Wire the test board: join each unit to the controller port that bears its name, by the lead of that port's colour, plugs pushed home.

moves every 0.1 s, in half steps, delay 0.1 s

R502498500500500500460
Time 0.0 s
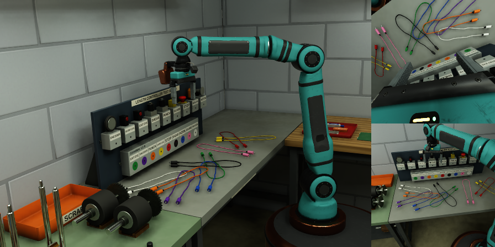C514 R496589697500600500434500425110

R497506492500504500460
R486518479498510498460
R471538459493524495460
R457556442491540491474
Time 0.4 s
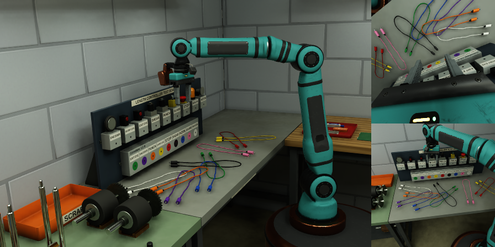C514 R494591695501600499432500427047

R448574427487554489500
R441580418483564490500
R434584415481568490500
R430584411479568492500
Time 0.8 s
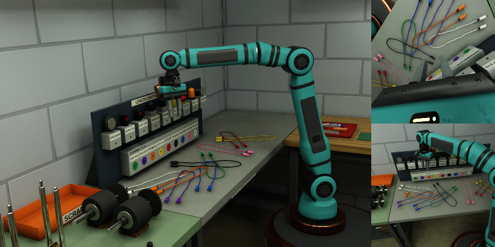C514 R484604683505599490412500453031

R428586411479566494500
R428586413479566496500
R428588413480566498500
R430590413478564500500
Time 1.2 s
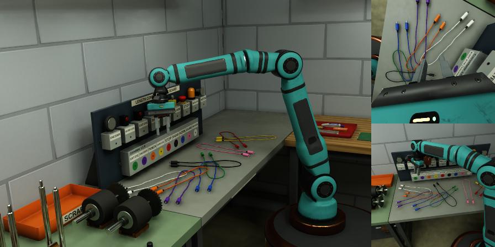C514 R471619668502597477400500492031

R432592413478564504500
R432592417479564506500
R430588417481566508500
R424586418481566510500
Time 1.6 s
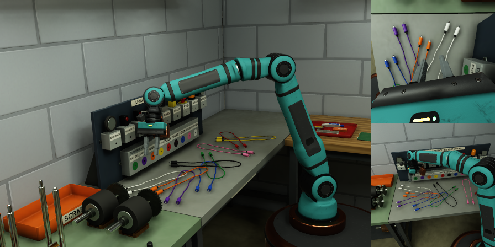C514 R458636653490594466405500530031

R419580421481564512500
R415574427483560512500
R427564442487550511500
R445554458491534509500
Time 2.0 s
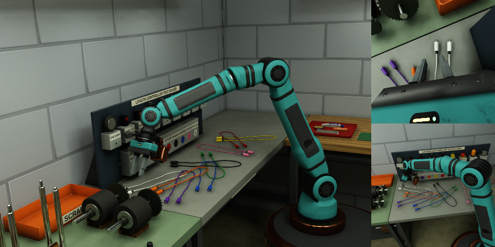C514 R444651639471589464423501564031

R467540477495520507500
R485528492
R496514496
hold
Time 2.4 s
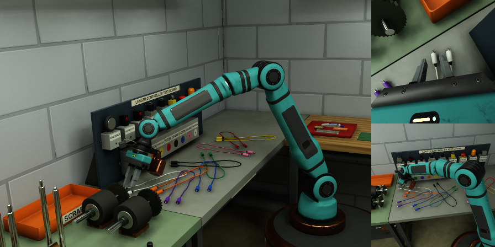C514 R438658635464587466432501573031

R502498500
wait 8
R504494500
R506492499
hold
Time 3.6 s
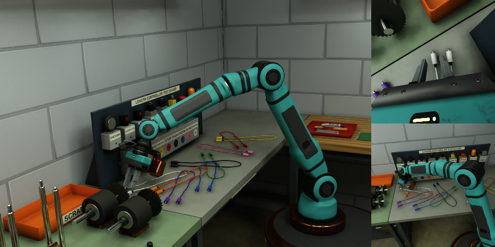C514 R438659635464587466431500573031

hold
hold
R500516502500504502500
R500534502
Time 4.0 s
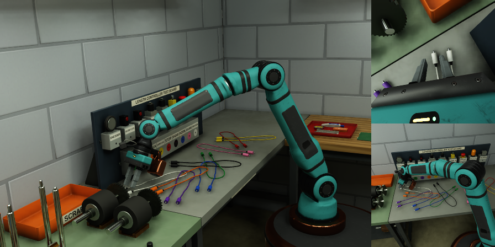C514 R438658635464587466431500573031

R500542502500504502500
R500532500500502500500
R502514500
R502506500
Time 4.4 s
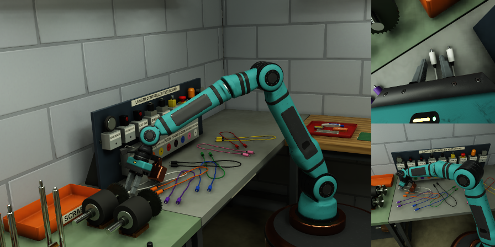C514 R438665635463586466433500574031

hold
R502498500500500500468
hold
hold
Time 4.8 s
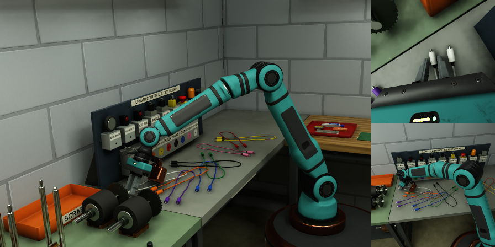C514 R438666635463587466433500574014

hold
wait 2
R504478502
R506454503
R515420506500494502500
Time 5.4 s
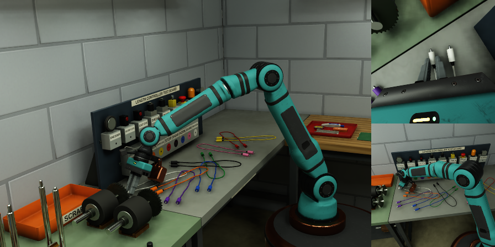C514 R438665635463587466433500574013

R527398505500488500500
R545378505500482500500
R563374501500478500500
R578376495500476500500
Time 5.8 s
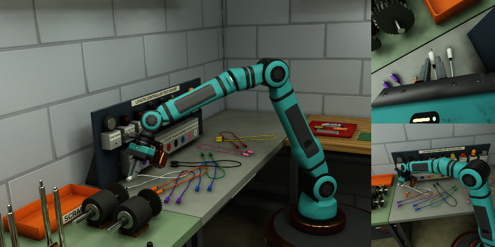C514 R443647636465587464428500569013

R587394486500474500500
R583430473500472500500
R574472462500470500500
R560522445500470500500
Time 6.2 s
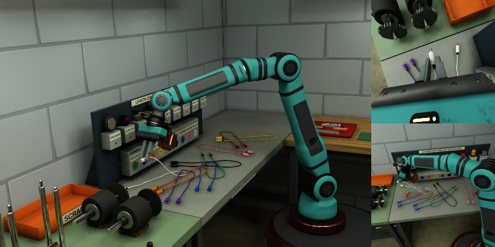C514 R458631632472587459417499555013

R547564434500472500500
R536600428500472498500
R524616429500474500500
R516618442500478500500
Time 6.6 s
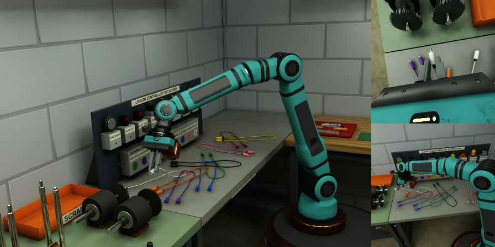C514 R464643621479587455409499542013

R511604453498484500500
R507584471
R502562482
R501540492
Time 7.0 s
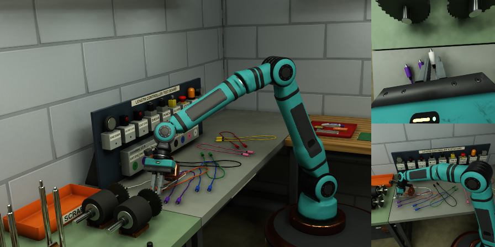C514 R466661614483586453406500533013

R502522496
R502510500
hold
hold
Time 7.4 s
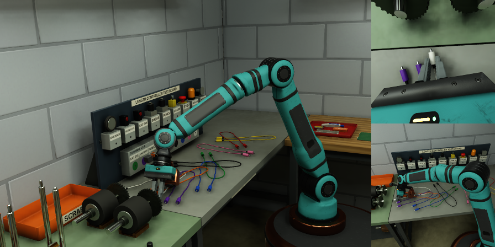C514 R466666613483586453406500534013

hold
hold
hold
R502496500500500500510
hold
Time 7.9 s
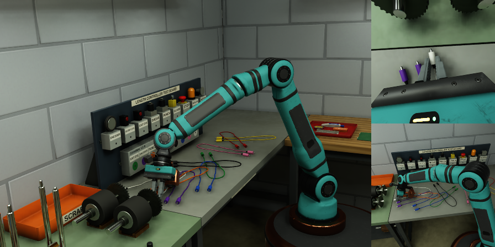C514 R465666613483586453406500534013

hold
hold
R502488504500500500508
R504468514500502500500
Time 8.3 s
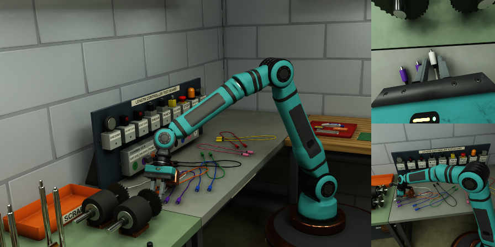C514 R465666613483586453406500534023

R500452534500508502500
R491446567500520502500
R485454598500532500500
R483468621500540500500
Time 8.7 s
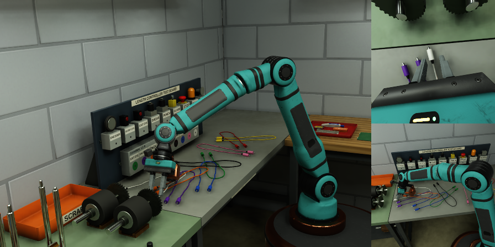C514 R465660618481586454407499538031

R489484616500542500500
R495498597500536500500
R498510569500526500500
R500514538502514500500
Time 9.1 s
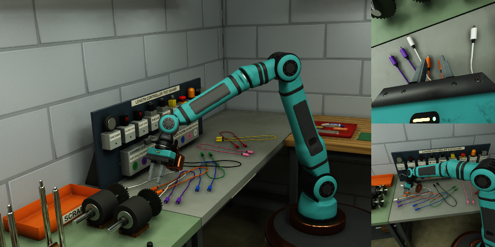C514 R463656638471586459419500558031

R500514516
hold
R502500500
hold
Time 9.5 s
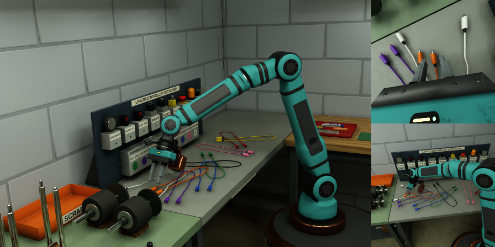C514 R462659642468587461423500563031

hold
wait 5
R502516500500504500500
R502532500498506500500
R500540500
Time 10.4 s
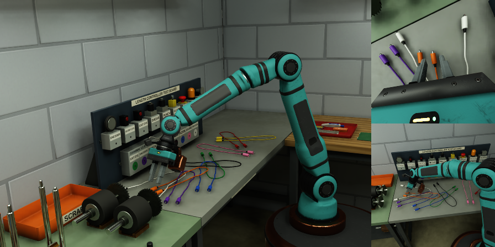C514 R462659642468587462423500564031

R500530500
R502516500
hold
hold
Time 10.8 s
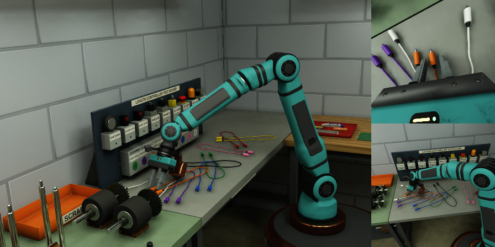C514 R462666642467586462424500565031

hold
R502498500500500502468
hold
hold
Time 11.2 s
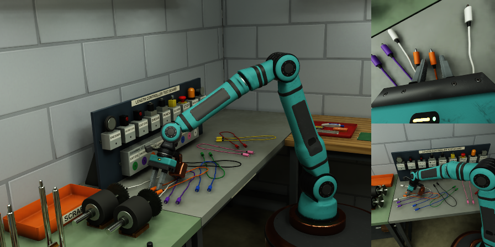C514 R462666642467586462424500565019

hold
hold
R502496500500500500500
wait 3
R506480499500486500500
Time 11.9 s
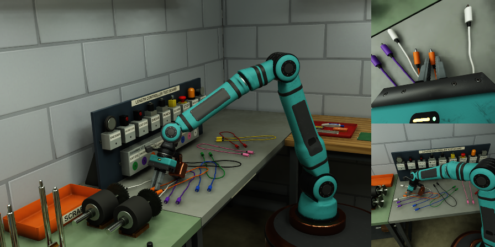C514 R462666642467586462424500565013

R512464501500468500500
R522452502500442500500
R532456502500426500500
R543466503500410500500
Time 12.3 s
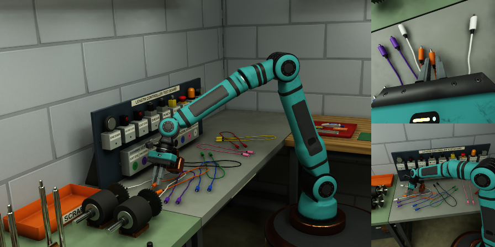C514 R464660642476587456412500547013

R547472507498402500500
R552478512498398500500
R552484516498396498500
R553488522500396498500
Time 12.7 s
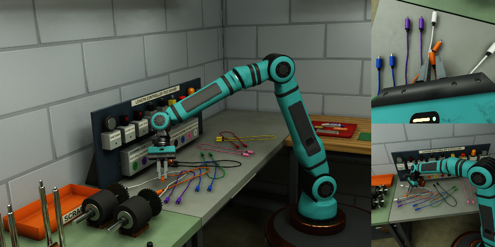C514 R472656644504586450400499491013

R551488526500396498500
R548488533500396500500
R545486541500396500500
R538486550500396500500
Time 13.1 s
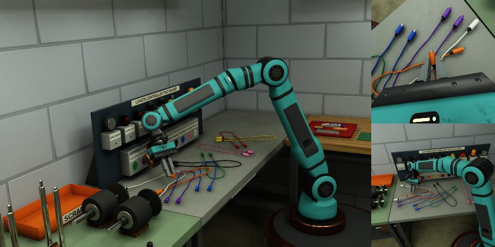C514 R480654648533586461425499434013

R533486559502396498500
R524486568502396498500
R515488579502396500500
R502492590502396500500
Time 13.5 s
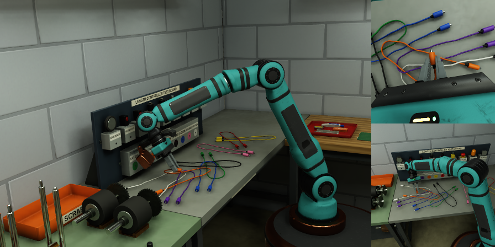C514 R485652659550586488478499402013

R491496598502396500500
R483498597502396500500
R478500591502396500500
R477500583502396502500
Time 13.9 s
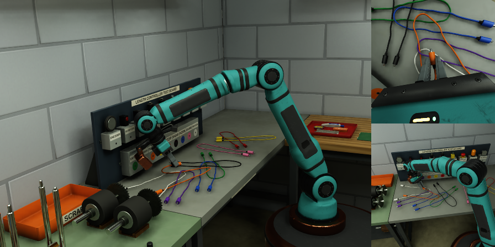C514 R484652675548586519539499408013

R476502573502396502500
R477502563502396502500
R478500555500394502500
R481498546500394502500
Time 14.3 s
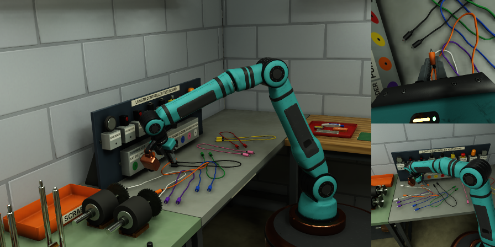C514 R480653687528586544585499448013

R482498540500394502500
R484498534500396502500
R483496530500396502500
R483496528500396502500
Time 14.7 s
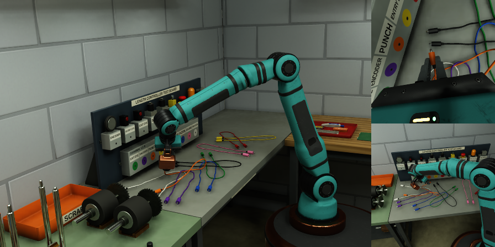C514 R476653695492586551599499517013

R481496524500398502500
R478498523500400502500
R476498523500406502500
R473498525500422502500
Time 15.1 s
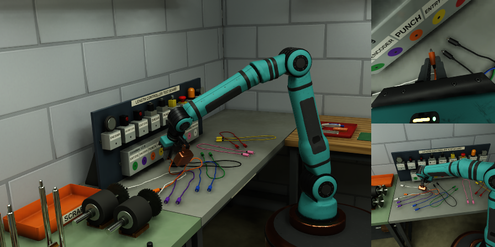C514 R472653699467586540576499565013

R470498523500440502500
R472500517500464500500
R479500512500482500500
R489498507
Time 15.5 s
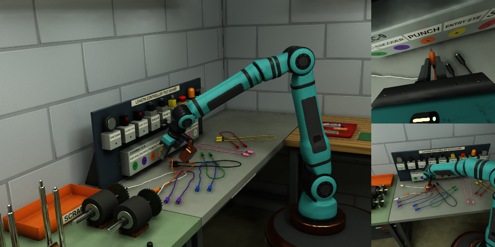C514 R467653703455586526549500587013

hold
hold
hold
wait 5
R492496505
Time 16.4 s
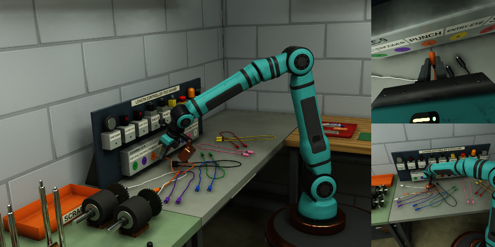C514 R466653704455586526549500587013

R483496508
R481496510
R485496508
R489496507
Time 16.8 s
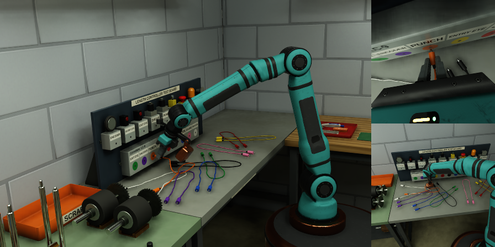C514 R463654705455586526549500587013

R487496508
R487496510
R487496510
R489498507500498502500
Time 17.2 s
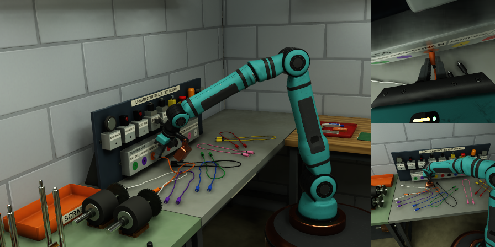C514 R462653706456586525549499587013

hold
R500496502
R504498500
hold
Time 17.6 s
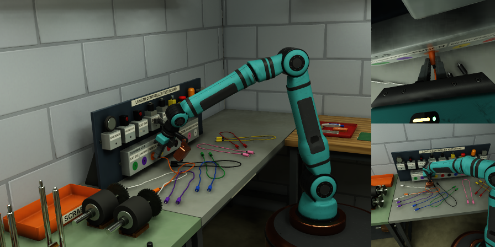C514 R461653706456586525549500587013

hold
R504496500
hold
hold
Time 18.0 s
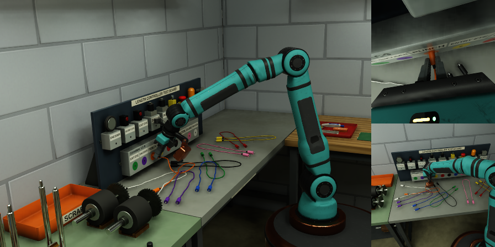C514 R461653706455586525548500588013

R504496500500500500519
hold
hold
hold
R510490497
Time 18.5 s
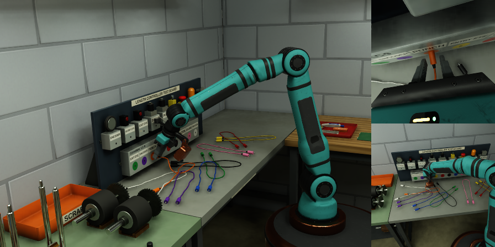C514 R461653706455586525548500588032

R523474491
R542464499500492500500
R561468523500478500500
R574488552498466498500
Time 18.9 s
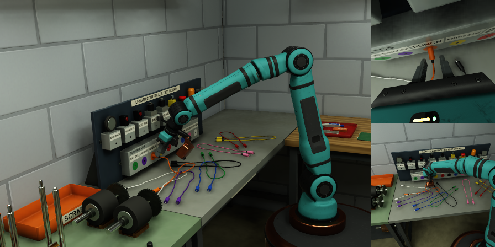C514 R467649706454586523544500590032

R580514572498458498500
R572534566498460498500
R553548546500470498500
R533544524
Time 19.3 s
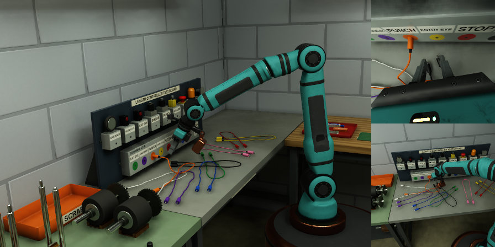C514 R478653716451586512524501597032

R515534508500494500500
R506518503500498500500
hold
hold
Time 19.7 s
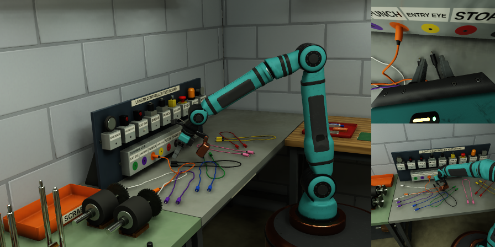C514 R481659718451586509519501598032

hold
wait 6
R504504500500494500500
R504510500500490500500
R504520500500490500500
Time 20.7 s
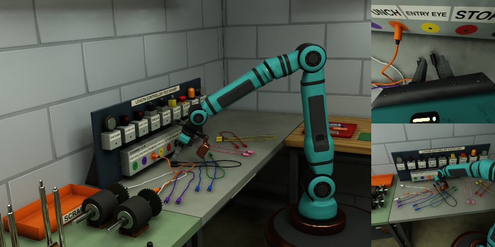C514 R481660718451587508517500599032

R502526500
R502528500
R502524500
R504514500
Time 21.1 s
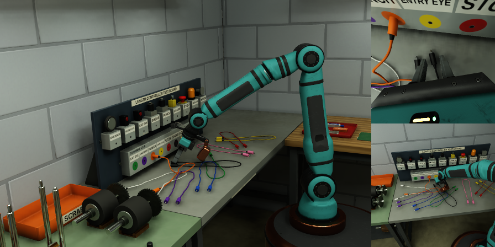C514 R481665718451587507514500599032

R504506500
hold
R502498500
R502496500500500500468
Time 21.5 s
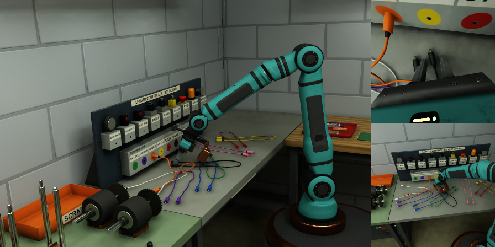C514 R481666718451587507514500599032

hold
hold
hold
hold
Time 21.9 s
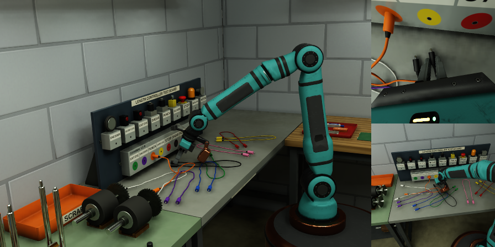C514 R481666718451587507514500599013

hold
R502478502
R505458508500504502500
R517440530500512502500
R532440557500520502500
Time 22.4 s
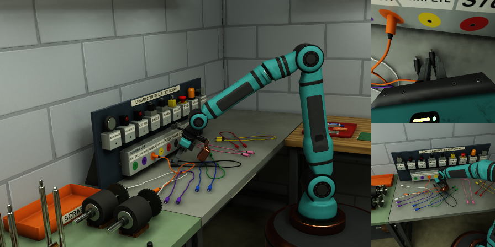C514 R481663718451587507515500599013

R544450588500530502500
R552460607502538502500
R561476610502542500500
R562484604502540500500
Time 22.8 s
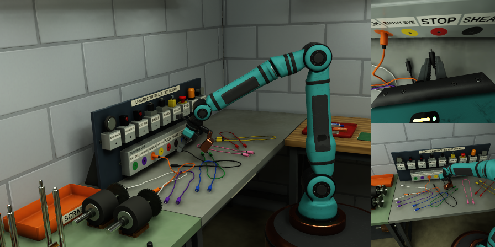C514 R488654731451586514530501595013

R537496582502530500500
R505500562502518500500
R484504536
R482502520
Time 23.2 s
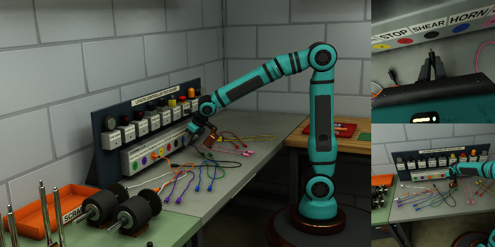C514 R495653746455586524547500588013

R491498507
R498498502500500502500
hold
R502498500
